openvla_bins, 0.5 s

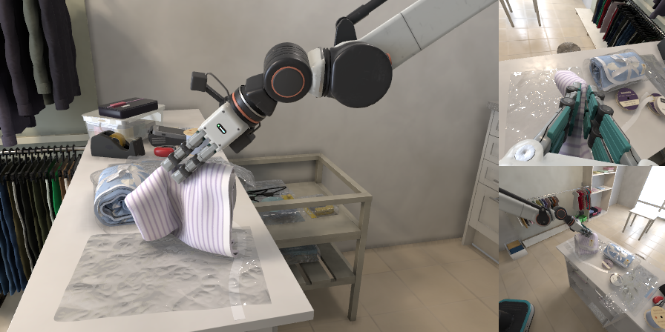R -123 -2 710, -71 55 43, 27 -36 89, 12. Camera 429, 1 -93 -36

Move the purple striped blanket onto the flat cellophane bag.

120 171 95 146 112 166 14
